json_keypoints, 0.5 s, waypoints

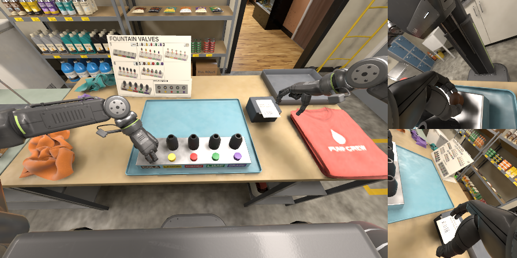R 487 -359 175, 0 0 -100, 83 56 0, 65, tips 12 0 104, 20 78 106, 6 78 105, -8 34 56, -18 33 50. L 351 156 66, 0 0 -100, 69 72 0, 20, tips 13 -23 104, 20 -56 105, 5 -55 105, -9 -36 47, -18 -35 43. Base. Head -1 53. Camera 127 -3 527, 60 -1 -80, -2 -100 0
{"right": {"points": [487.5, -359.1, 295.0, 451.6, -382.7, 175.1, 522.7, -335.3, 174.9], "thumb": [12.5, 0.1, 104.4], "index": [19.8, 77.9, 105.6], "middle": [5.6, 78.4, 105.0], "ring": [-8.3, 33.7, 55.5], "little": [-18.0, 33.0, 49.7]}, "left": {"points": [351.8, 156.6, 185.6, 365.2, 171.1, 65.5, 337.4, 141.8, 65.7], "thumb": [13.1, -22.6, 104.0], "index": [19.9, -55.9, 104.9], "middle": [5.3, -55.4, 105.0], "ring": [-8.9, -35.8, 46.8], "little": [-18.4, -34.8, 42.6]}, "base": [0.0, 0.0, 0.000], "head": [-0.024, 0.924]}

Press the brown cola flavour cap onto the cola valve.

{"right": {"points": [487.4, -359.2, 295.1, 451.2, -383.0, 175.2, 522.8, -335.2, 175.0], "thumb": [11.9, -0.4, 104.4], "index": [19.8, 78.5, 105.4], "middle": [5.6, 78.6, 105.0], "ring": [-8.3, 33.7, 55.6], "little": [-17.8, 33.0, 49.8]}, "left": {"points": [351.6, 156.7, 173.0, 359.3, 165.3, 53.0, 342.9, 148.0, 53.1], "thumb": [15.2, -49.0, 94.0], "index": [18.1, -44.4, 101.6], "middle": [4.3, -42.2, 99.5], "ring": [-9.0, -36.0, 46.5], "little": [-18.1, -34.8, 42.6]}, "base": [0.0, 0.1, 0.000]}
